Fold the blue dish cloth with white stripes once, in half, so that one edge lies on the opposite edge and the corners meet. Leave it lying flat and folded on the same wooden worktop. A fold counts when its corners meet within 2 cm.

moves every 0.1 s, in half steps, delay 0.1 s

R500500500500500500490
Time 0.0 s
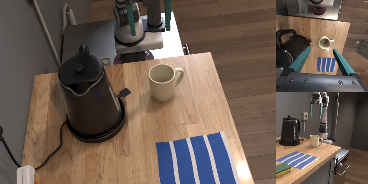C551 R496645420500600500600500510080

R502506481
R502516451500500500480
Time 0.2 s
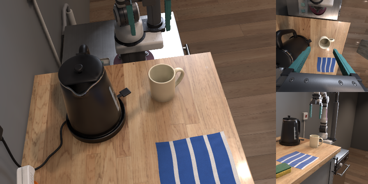C551 R496645420500600500600500510073

R505528425
R507538409500498500490
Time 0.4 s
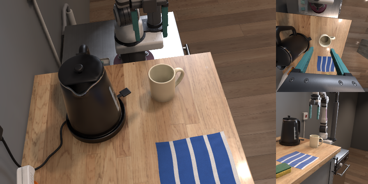C551 R496647414500600500600500510060

R506546404
R506552404498498499490
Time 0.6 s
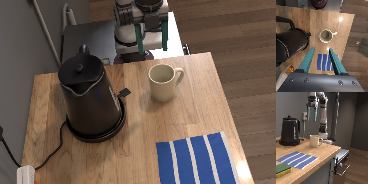C551 R497651404500600501599500511050

R504560407
R504566410497498500490
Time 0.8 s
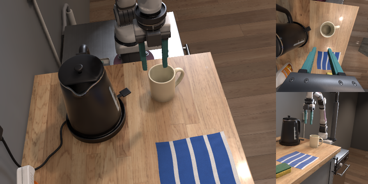C551 R497657395500600501599500511040

R504574417
R506580424497498500490
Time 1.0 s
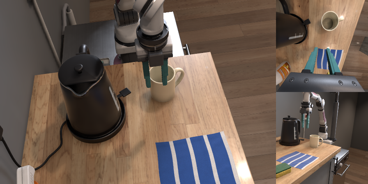C551 R498664386499600501599500512030

R504586432
R504592440497498498500
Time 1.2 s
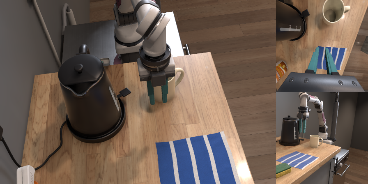C551 R498672379499600501599501512020

R504594450497498498500
R502596458
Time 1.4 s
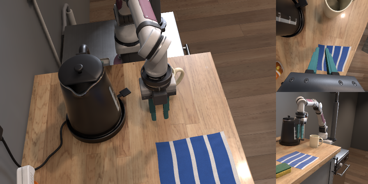C551 R499682373500600501599500513020

R501590470497498500500
R500576480
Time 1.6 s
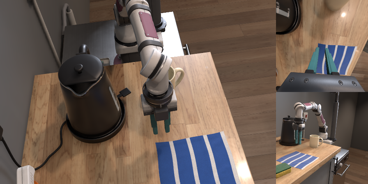C551 R499692369500600501599500514020

R501550488
R501522493
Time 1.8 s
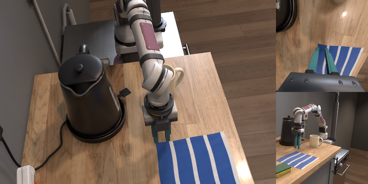C551 R499699368500600501599500514020

R500506497
R500500500
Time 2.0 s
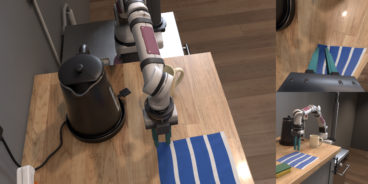C551 R499701367500600500599500514020

hold
hold
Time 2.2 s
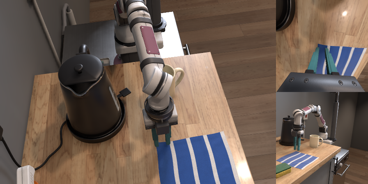C551 R499701367500600500599500514020

R500502500
R499504502
R498506503
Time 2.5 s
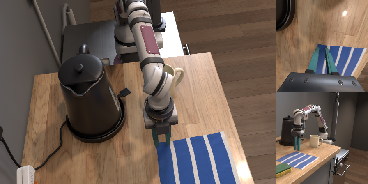C551 R499701367500600500599500514020

R496506505
R496508505
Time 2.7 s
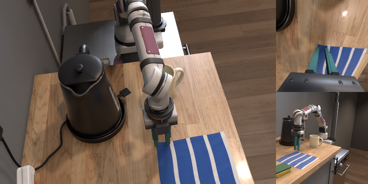C551 R499701367500600500599500514020

R496508505
R498508503
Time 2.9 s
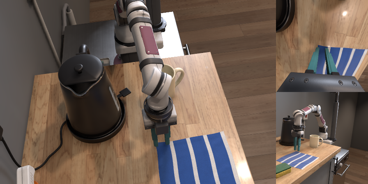C551 R498702368500600500599500514020

R499510502
R500512500
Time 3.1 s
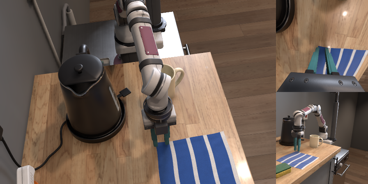C551 R498703368500600500599500514020

R500512500
R500512500
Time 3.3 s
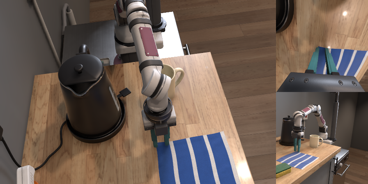C551 R498704368500600500599500514020

R500512500
R500500500
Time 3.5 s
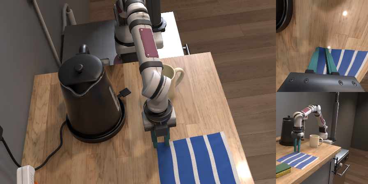C551 R498705368500600500599500514020

hold
hold
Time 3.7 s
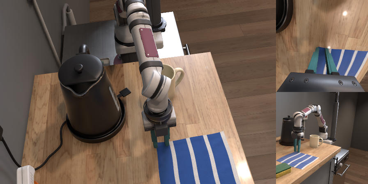C551 R498705368500600500599500514020

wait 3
R500504500
R500506500500500500497
hold
